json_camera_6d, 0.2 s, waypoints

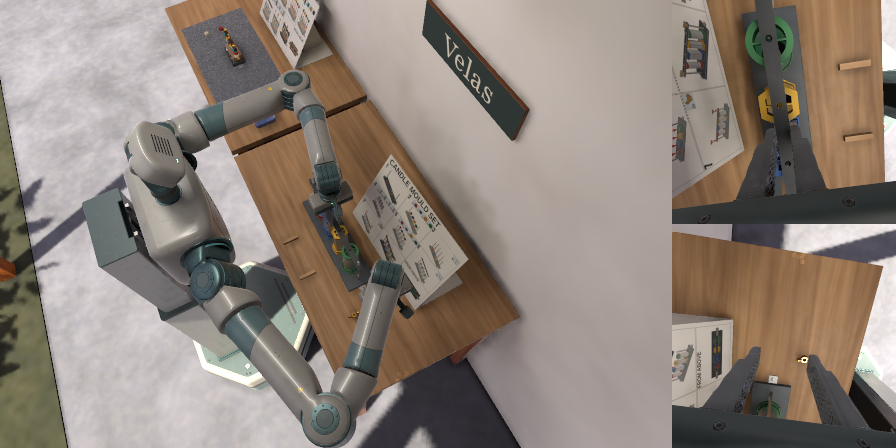R 134 238 1299, 5 44 89, -90 41 -15, 60. L -6 -12 1499, 7 47 88, -90 41 -15, 17. Base. Camera 2335, -6 -45 -89
{"right": {"position": [0.134, 0.238, 1.299], "rotation": [0.437, 0.794, -0.422, -0.898, 0.414, -0.151], "gripper": 0.060}, "left": {"position": [-0.006, -0.012, 1.499], "rotation": [0.436, 0.778, -0.453, -0.897, 0.414, -0.151], "gripper": 0.017}, "base": [0.000, 0.000, 0.000]}

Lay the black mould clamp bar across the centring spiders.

{"right": {"position": [0.127, 0.242, 1.315], "rotation": [0.437, 0.795, -0.421, -0.898, 0.414, -0.152], "gripper": 0.070}, "left": {"position": [-0.006, -0.013, 1.499], "rotation": [0.436, 0.782, -0.445, -0.897, 0.418, -0.144], "gripper": 0.032}, "base": [0.000, 0.000, 0.000]}
